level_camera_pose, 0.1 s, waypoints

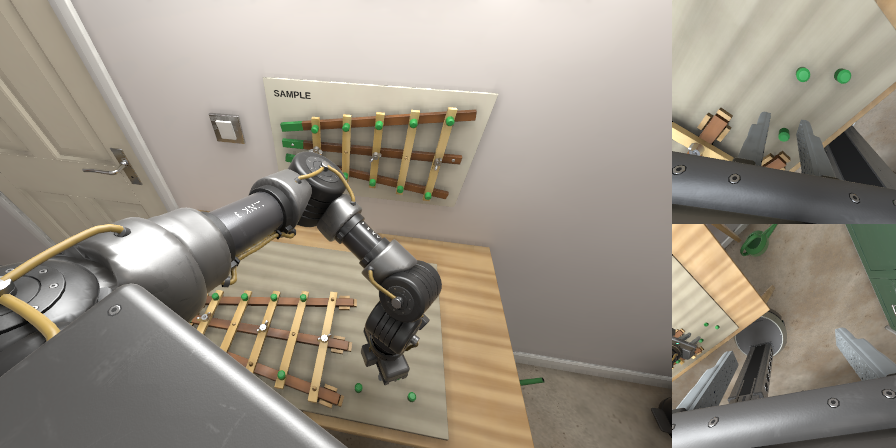R 519 243 65, 0 100 0, 84 0 -54, 110. L 96 696 228, -1 100 0, 30 0 -95, 31. Base. Head 33 47. Camera 782, 0 73 69, 100 0 0
R630561266500600500584500446110 L524674307499600500530500405031 B500500500 E500500

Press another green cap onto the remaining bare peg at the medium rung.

L536679307500600500530500405031 B499500499
